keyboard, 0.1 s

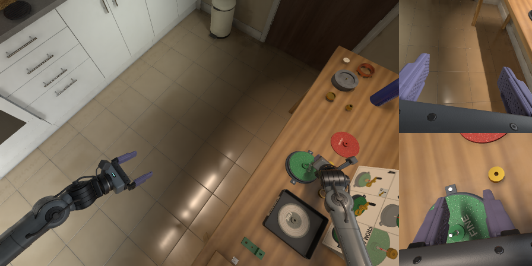R 545 832 191, 42 77 48, 72 5 -70, 47. L -219 711 154, 66 50 55, 66 -4 -75, 94. Camera 930, 0 93 37, 100 0 0

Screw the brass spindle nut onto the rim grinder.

R> d9 f2 k2 e2 j3
